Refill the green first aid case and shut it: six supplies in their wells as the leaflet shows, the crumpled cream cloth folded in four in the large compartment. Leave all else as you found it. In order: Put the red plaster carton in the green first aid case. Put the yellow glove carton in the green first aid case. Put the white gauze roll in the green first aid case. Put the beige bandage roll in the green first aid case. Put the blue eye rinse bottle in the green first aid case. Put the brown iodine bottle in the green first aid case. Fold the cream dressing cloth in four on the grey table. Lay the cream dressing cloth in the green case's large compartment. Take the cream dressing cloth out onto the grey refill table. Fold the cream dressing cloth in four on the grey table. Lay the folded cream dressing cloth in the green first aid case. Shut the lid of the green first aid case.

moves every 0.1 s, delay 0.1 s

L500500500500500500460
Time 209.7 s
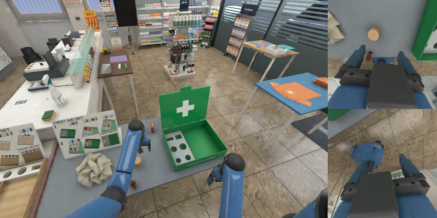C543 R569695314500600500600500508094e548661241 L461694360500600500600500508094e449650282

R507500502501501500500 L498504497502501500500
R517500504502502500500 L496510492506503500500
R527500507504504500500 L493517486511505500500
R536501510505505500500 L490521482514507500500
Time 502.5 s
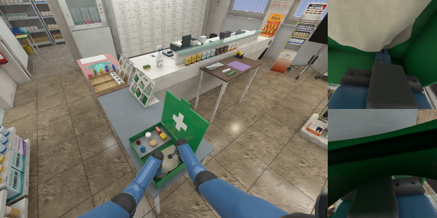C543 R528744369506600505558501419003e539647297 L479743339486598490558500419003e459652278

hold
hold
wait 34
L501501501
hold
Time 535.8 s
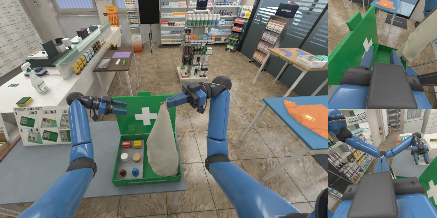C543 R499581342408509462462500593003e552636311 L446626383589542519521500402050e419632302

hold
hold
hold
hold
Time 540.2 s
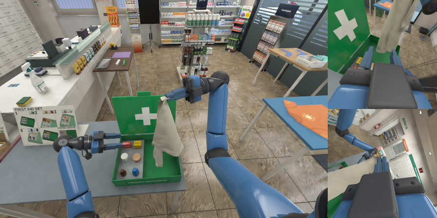C543 R499579348408509462481405524003e551632315 L442648346587536533535500406050e428657264

R500499502515499507500 L498510483501499499500
R500498502514499505500 L499509484500499499500
R499498502511499504500 L500507488500499499500
R499499501508499503500 L499505491
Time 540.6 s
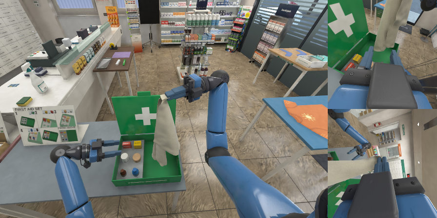C543 R499578349408509462489401502003e551631316 L442652339587534535537500407050e431659256

R500500501504500502500 L499503495500499500500
hold
hold
hold
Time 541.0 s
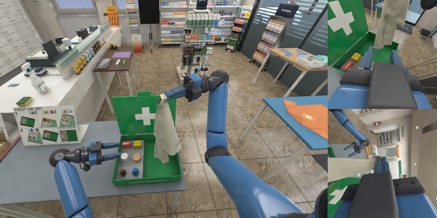C543 R498578349408509463492400497003e551631316 L442653337587534536538500408050e433660253

hold
L500499500
hold
hold
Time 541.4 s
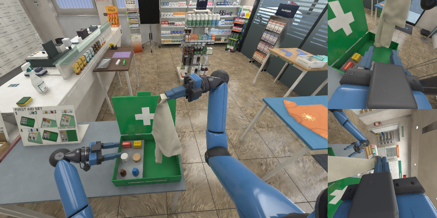C543 R498578349408509463492400497003e551631316 L442653337587534536538500408050e433660254

hold
hold
hold
hold
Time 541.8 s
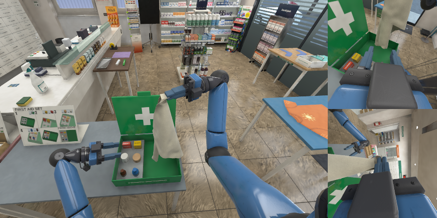C543 R498578349408509463492400497003e551631316 L442653337587534536538500408050e432660254

hold
hold
hold
hold
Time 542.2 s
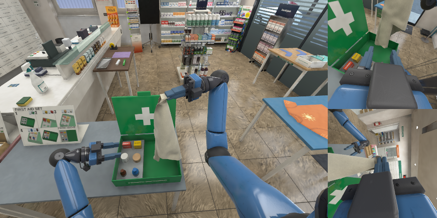C543 R498578349408509463492400497003e551631316 L442653337587534536538500408050e432660254

hold
hold
hold
hold
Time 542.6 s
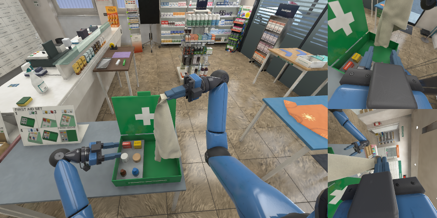C543 R498578349408509463492400497003e551631316 L442653337587534536538500408050e432660254

hold
hold
hold
hold
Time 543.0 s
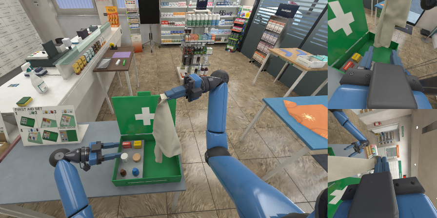C543 R498578349408509463492400497003e551631316 L442653337587534536538500408050e432660254

hold
hold
hold
hold
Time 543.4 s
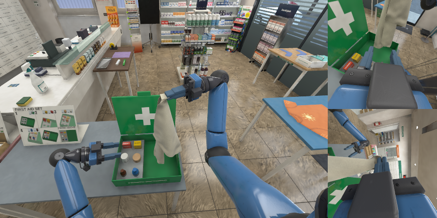C543 R498578349408509463492400497003e551631316 L442653337587534536538500408050e432660254

hold
hold
hold
hold
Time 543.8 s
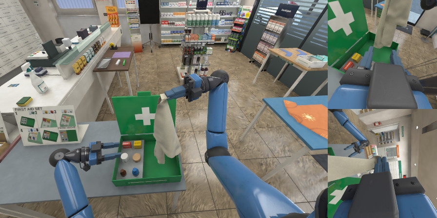C543 R498578349408509463492400497003e551631316 L442653337587534536538500408050e432660254

hold
hold
hold
hold
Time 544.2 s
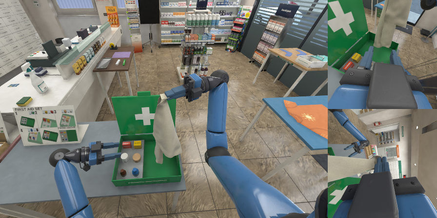C543 R498578349408509463492400497003e551631316 L442653337587534536538500408050e432660254

hold
hold
hold
hold
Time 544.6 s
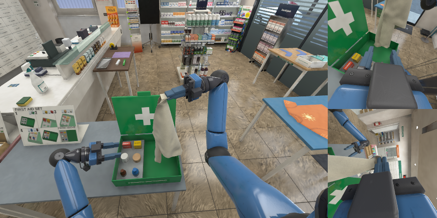C543 R498578349408509463492400497003e551631316 L442653337587534536538500408050e432660254

hold
hold
hold
hold
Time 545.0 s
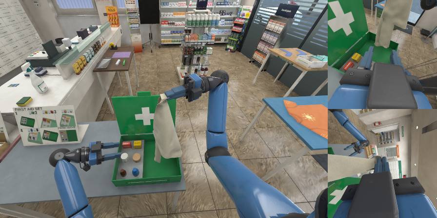C543 R498578349408509463492400497003e551631316 L442653337587534536538500408050e432660254

hold
hold
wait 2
R500488507500501500500
R499475515500502500500
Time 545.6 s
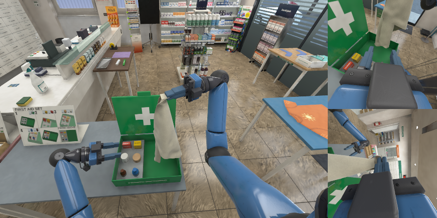C543 R498578349408509463492400497003e551631316 L442653337587534536538500408050e432660254

R498465521500503500500 L500500500
R498461523500504500500
R498467520501504500500
R499477514
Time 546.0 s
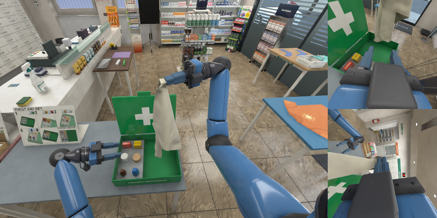C543 R498565358406509466492400497003e552619325 L442653337587534536538500408050e432660254

R500487507
R500495502500501500500
hold
R500500499
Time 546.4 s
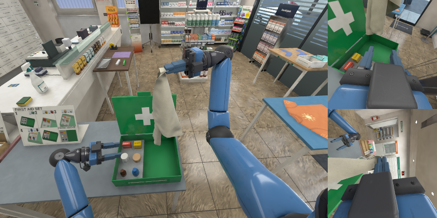C543 R498558362406509468491400497003e552613328 L442653337587534536538500408050e433660254

hold
B500502500
B499506500
B498512500
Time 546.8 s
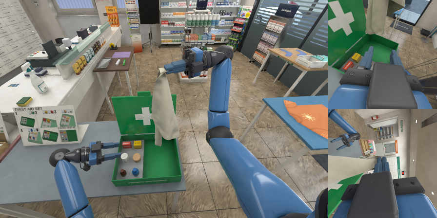C543 R497558362405509469491400497003e552614328 L441653337587534536538500408050e432660254

B497519500
R496499498500500500500 B497525500
B496530500
B495535499
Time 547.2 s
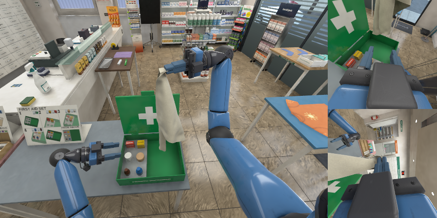C543 R497558362405509469492400497003e551614328 L441653337587534536538500408050e431660254

B494540499
B494544500
B494548500
B493551499
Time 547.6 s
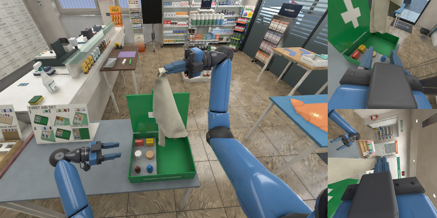C543 R497558362405509469492400497003e551614328 L441653337587534536538500408050e432660253

B492554499
B492556500
B492558500
B492558499
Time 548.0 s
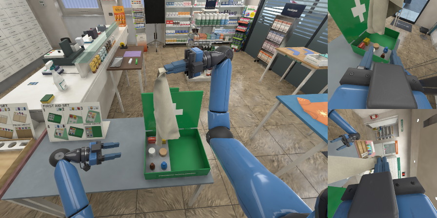C543 R498558362405509469492400497003e552614328 L442653337587534536538500408050e432660254

B492558499
B492557499
B492556499
B492555500
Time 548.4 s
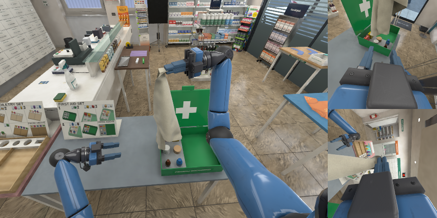C543 R498558362405509469491400497003e552614328 L442653337587534536538500408050e433660254

B493552500
B493548499
B494545499
B494541500
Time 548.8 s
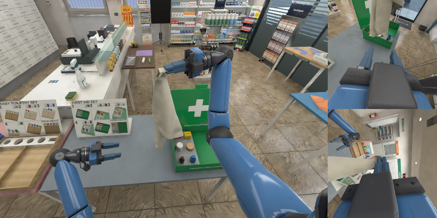C543 R498558362405509469491400497003e553614328 L442653337587534536538500408050e433660254

B495536500
B496531500
B497526500
B497520500
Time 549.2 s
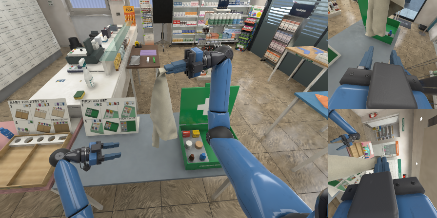C543 R498558362405509469491400497003e552614328 L442653337587534536538500408050e433660254

B498513500
B499507500
hold
hold
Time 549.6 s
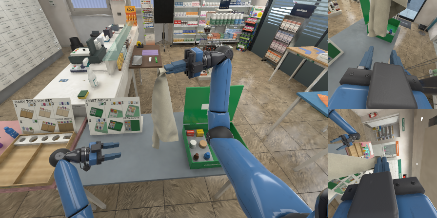C543 R498558362405509469491400497003e553614328 L442653337587534536538500408050e433660254

hold
hold
hold
hold
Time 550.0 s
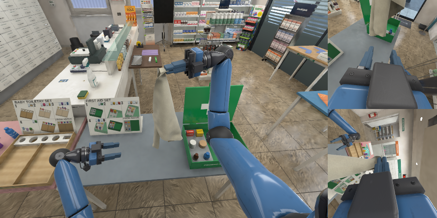C543 R498558362405509469492400497003e551614328 L441653337587534536538500408050e432660253

R500502499 L500502500
R501508500e500509500 L501508500e500509500
R501515500e500516501 L501515500e500517500
R500518500e500518501 L500517500e500520500
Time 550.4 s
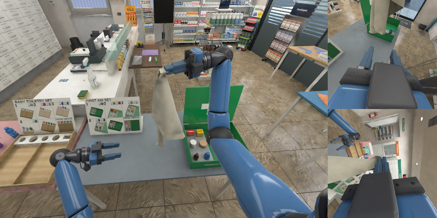C543 R498559362405509469491400497003e552614328 L442654338587534536538500408050e433660254

R500513500e500514500 L499513500e500515500
R500506500 L499507500
L500501499
hold
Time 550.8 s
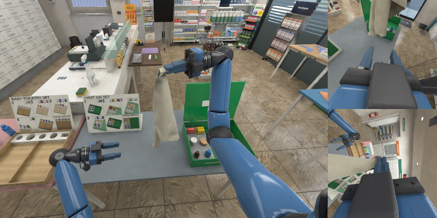C543 R498558362405509469492400498003e552614328 L442653337587534536538500408050e432660253

hold
hold
hold
R496512503 L489505503499497502500
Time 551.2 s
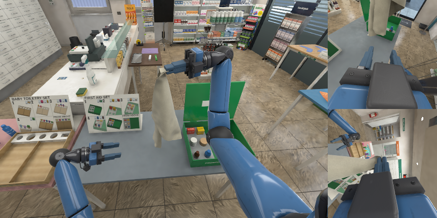C543 R498558362405509469492400497003e552614328 L442653337587534536538500408050e432660254

R493525505 L477511506497494504500
R491537507 L467515509496491506500
R489543509 L462518510496490508500
R485545510 L461519509496490508500
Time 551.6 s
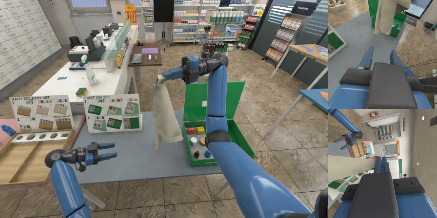C543 R495568364405509469492400497003e550619325 L433658340582540541546499411050e430659255

R481543508501499499500 L463519508496491507500
R477538505501499498500 L469517506497493506500
R475533503501500497500 L475516502498495504500
R474528502501501497500 L480515500499496503500
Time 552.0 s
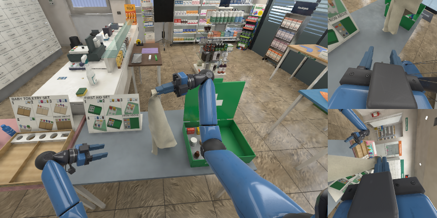C543 R487587367406510468491401497003e546626320 L417666343571550549557500418050e426658257

R473525501501501497500 L482513499
R471522500501500497500 L485512498499499501500
R469522499501500497500 L487512498
R469521499502500497500 L488512498
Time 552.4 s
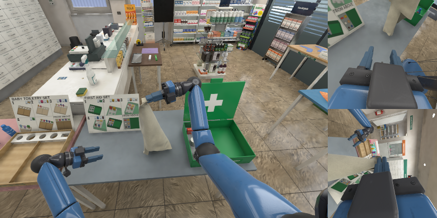C543 R475599368406514468486401496003e540629317 L409672343568553551560500420050e424658258

R469520499502500496500 L488512497
R469520499501500496500 L488512497
R469520499501500497500 L488512497
R469520499501501497500 L488512497
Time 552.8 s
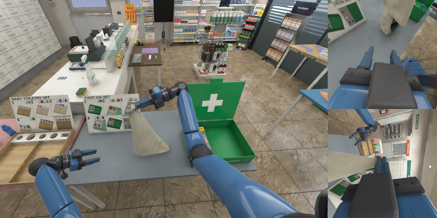C543 R461608367407520468481402494003e533629315 L404678342568553551560500420050e422657258

R470519499501501497500 L488511497
R475517499501500497500 L491509498
R481513500501500497500 L493507498
R490507500
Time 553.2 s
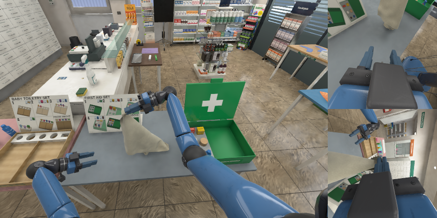C543 R448617367408524468477403492003e527629314 L399682341568553550560500420050e419656259

L499501499
R501499499
hold
hold
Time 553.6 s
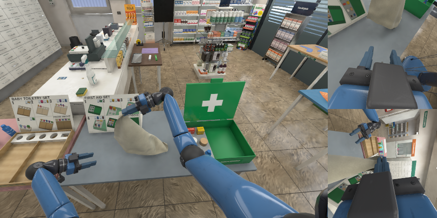C543 R446618367409526469475403492003e525628314 L398684340568553551560500420050e419656259

hold
hold
hold
hold
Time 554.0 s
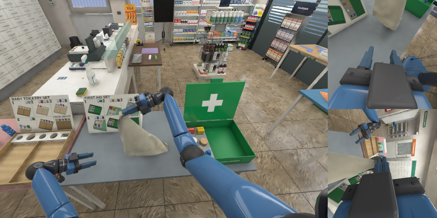C543 R446618367409526469475403492003e526628314 L398684340568553551560500420050e419656259

hold
hold
hold
hold
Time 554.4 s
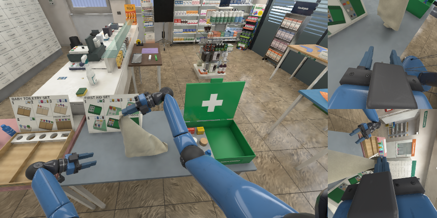C543 R446618367409526469475403492003e525628314 L398684340568553551560500420050e419656259

hold
hold
hold
hold
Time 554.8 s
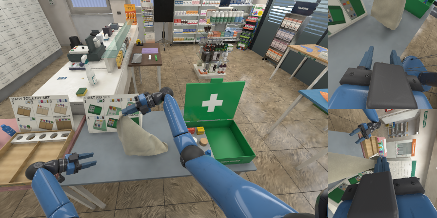C543 R446618367409526469475403492003e526628314 L398684340568553551560500420050e419656259

hold
hold
hold
hold
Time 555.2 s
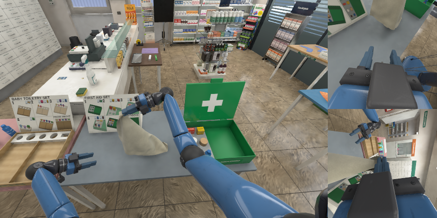C543 R446618367409526469475403492003e526628314 L398684340568553551560500420050e419656259

hold
hold
hold
hold
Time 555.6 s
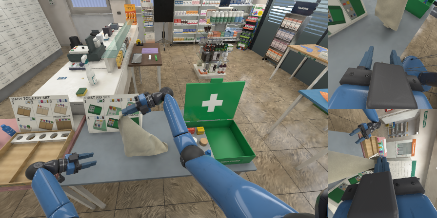C543 R446618367409526469475403492003e526628314 L398684340568553551560500420050e419656259

R500500500
hold
hold
hold
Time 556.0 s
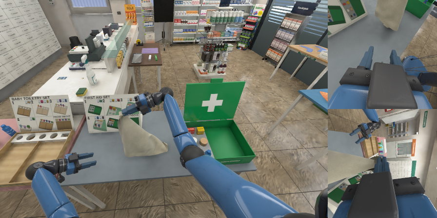C543 R446619367409526469475403492003e525628314 L398684340568553551560500420050e419656259

hold
hold
hold
hold
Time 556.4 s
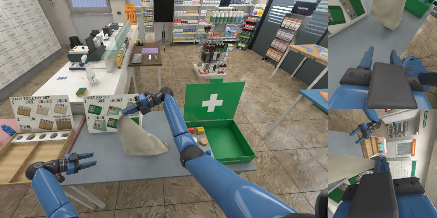C543 R446618367409526469475403492003e525628314 L398684340568553551560500420050e419656259

hold
hold
hold
hold
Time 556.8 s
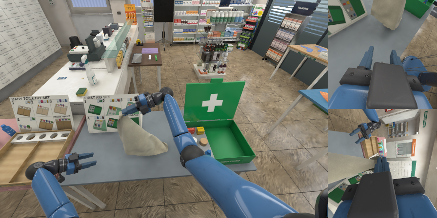C543 R446618367409526469475403492003e525628314 L398684340568553551560500420050e419656259

hold
hold
hold
hold
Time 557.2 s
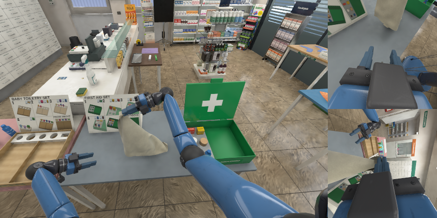C543 R446619367409526469475403492003e525628314 L398684340568553551560500420050e419656259

hold
R501512500498503501500 L500499503499496501490
R503527501494507502500 L500499506498492503500
R505539502491510503500 L500500509497490504500
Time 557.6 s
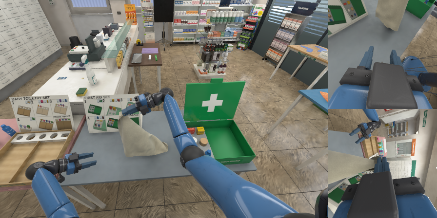C543 R446621367408525470476403494003e526630313 L398683341566554552562499421050e419656259

R506543502490512504500 L500499510496488504500
R507540502490514504500 L500500509496489504500
R508531501490514503500 L500500508496490504500
R510522500489513503500 L500500507496492503500
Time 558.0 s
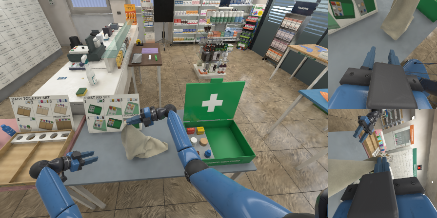C543 R448638368403517484481402512003e531641303 L397683345554561558574500432040e423658256

R511516500489513504500 L501500506497493502500
R511513500489514504500 L501501505497494502500
R512513500489514504500 L502501504497494503500
R512513500489513504500 L502500504497494502500
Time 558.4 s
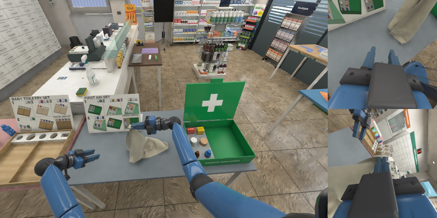C543 R453646368401510502491405531003e536649292 L398684348545566560581499441040e426659256

R512513501488513504500 L502500505497494502500
R512513501489513504500 L501500505497494502500
R512514500489513504500 L500500505497494502500
R512514500489514504500 L501501505496494502500
